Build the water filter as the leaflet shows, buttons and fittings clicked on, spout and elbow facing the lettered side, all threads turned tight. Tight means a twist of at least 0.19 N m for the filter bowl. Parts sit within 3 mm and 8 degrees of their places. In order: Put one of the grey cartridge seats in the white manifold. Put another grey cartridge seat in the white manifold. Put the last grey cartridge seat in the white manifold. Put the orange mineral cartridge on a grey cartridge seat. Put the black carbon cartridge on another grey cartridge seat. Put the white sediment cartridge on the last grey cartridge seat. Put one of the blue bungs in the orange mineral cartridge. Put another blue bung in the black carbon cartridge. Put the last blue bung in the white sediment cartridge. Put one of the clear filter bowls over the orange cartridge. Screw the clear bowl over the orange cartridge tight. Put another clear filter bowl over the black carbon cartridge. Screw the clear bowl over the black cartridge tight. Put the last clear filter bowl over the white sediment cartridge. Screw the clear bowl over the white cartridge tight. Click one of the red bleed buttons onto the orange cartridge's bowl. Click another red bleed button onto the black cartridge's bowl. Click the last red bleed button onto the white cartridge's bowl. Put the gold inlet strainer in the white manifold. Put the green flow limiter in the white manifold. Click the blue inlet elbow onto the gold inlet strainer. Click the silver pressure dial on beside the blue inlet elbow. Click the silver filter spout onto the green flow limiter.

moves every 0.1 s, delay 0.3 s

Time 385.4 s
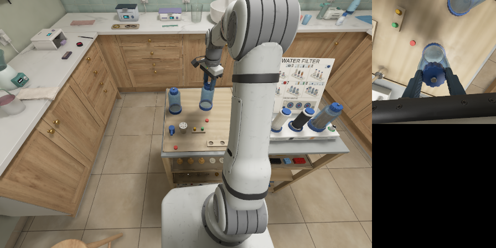C552 R530627410500600500445500584042e531526326

R550476484500482499500
R550476484500482499500
R551476484500482499500
R551476484500482500500
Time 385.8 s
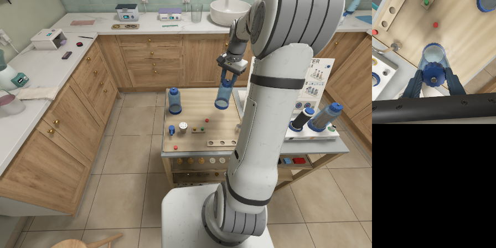C552 R550617403499600500426499567042e538522318

R550476484500482500500
R550475484500482500500
R550476484500482499500
R549477485500482499500
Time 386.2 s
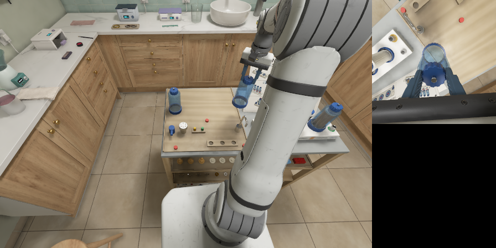C552 R568609397500600500413500549042e544520312

R547479485500482499500
R545482485500482500500
R544486486500483500500
R547491485500484500500
